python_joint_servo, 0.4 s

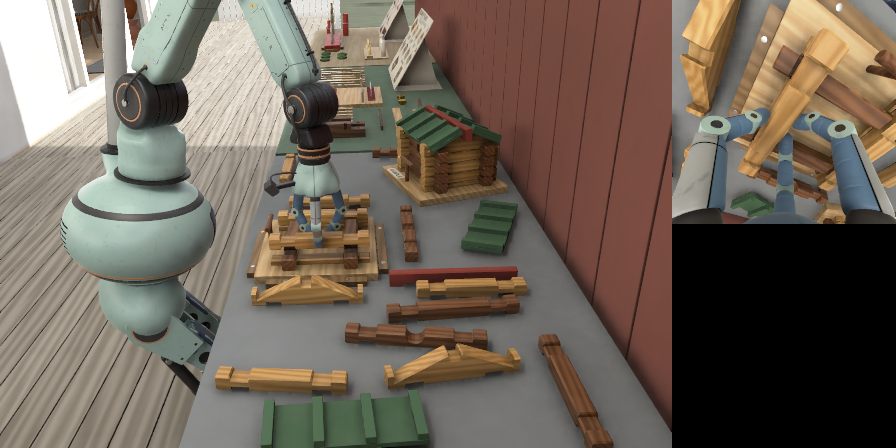R joints 59 25 119 11 32 -133, 194 -377 73, -1 -3 -100, 43 90 -3, 26, tips 0 -27 146, 13 11 145, -15 11 144. Torso joints 264. Base. Camera -182 -1366 604, 35 83 -43, 91 -40 -5
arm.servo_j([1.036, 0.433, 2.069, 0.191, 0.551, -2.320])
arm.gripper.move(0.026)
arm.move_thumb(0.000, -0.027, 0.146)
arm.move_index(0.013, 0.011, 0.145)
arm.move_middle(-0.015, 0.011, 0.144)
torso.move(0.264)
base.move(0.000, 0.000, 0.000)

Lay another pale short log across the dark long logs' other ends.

arm.servo_j([1.027, 0.451, 2.067, 0.178, 0.534, -2.310])
arm.gripper.move(0.011)
arm.move_thumb(0.000, -0.018, 0.143)
arm.move_index(0.009, 0.005, 0.142)
arm.move_middle(-0.012, 0.007, 0.142)
